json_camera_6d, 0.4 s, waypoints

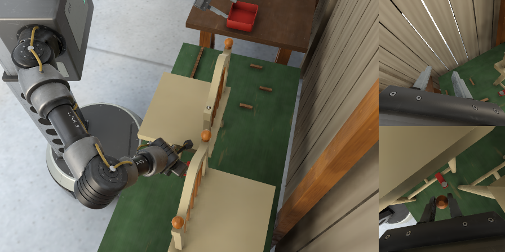R -41 152 1296, 19 28 94, 78 54 -31, 28. L 146 -435 1298, 87 44 23, -49 84 25, 50. Base. Camera 1375, 1 -51 -86
{"right": {"position": [-0.041, 0.152, 1.296], "rotation": [0.596, -0.795, 0.115, 0.781, 0.540, -0.315], "gripper": 0.028}, "left": {"position": [0.146, -0.435, 1.298], "rotation": [0.088, 0.328, -0.941, -0.487, 0.838, 0.246], "gripper": 0.050}, "base": [0.000, 0.000, 0.000]}

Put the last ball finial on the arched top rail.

{"right": {"position": [-0.040, 0.060, 1.175], "rotation": [0.437, -0.885, 0.162, 0.889, 0.398, -0.228], "gripper": 0.000}, "left": {"position": [0.146, -0.435, 1.298], "rotation": [0.088, 0.328, -0.941, -0.487, 0.838, 0.246], "gripper": 0.050}, "base": [0.000, 0.000, 0.000]}
